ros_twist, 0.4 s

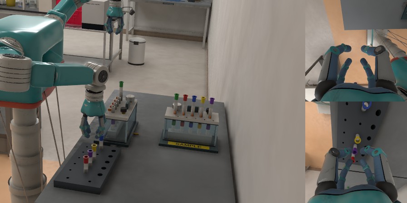R 359 -342 965, -1 1 -100, 77 -64 -1, 30, tips 0 -21 123, 22 0 123, 0 22 123, -21 0 123. L 321 439 1169, -1 0 -100, 62 -78 0, 36, tips 0 25 123, 25 0 123, 0 -25 123, -25 0 123. Base. Camera 564 -1541 1555, -1 93 -36, 100 4 8

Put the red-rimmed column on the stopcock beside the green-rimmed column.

right_twist: {linear: {x: -0.021, y: -0.137, z: -0.061}, angular: {x: -0.02, y: -0.01, z: -0.46}}
right_gripper: {position: 0.030}
right_thumb: {thumb_x: 0.000, thumb_y: 0.000, thumb_z: 0.000}
right_index: {index_x: 0.000, index_y: 0.000, index_z: 0.000}
right_middle: {middle_x: 0.000, middle_y: 0.000, middle_z: 0.000}
right_ring: {ring_x: 0.000, ring_y: 0.000, ring_z: 0.000}
left_twist: {linear: {x: 0.000, y: 0.000, z: 0.000}, angular: {x: 0.00, y: 0.00, z: 0.00}}
left_gripper: {position: 0.036}
left_thumb: {thumb_x: 0.000, thumb_y: 0.000, thumb_z: 0.000}
left_index: {index_x: 0.000, index_y: 0.000, index_z: 0.000}
left_middle: {middle_x: 0.000, middle_y: 0.000, middle_z: 0.000}
left_ring: {ring_x: 0.000, ring_y: 0.000, ring_z: 0.000}
cmd_vel: {linear: {x: 0.000, y: 0.000}, angular: {z: 0.000}}
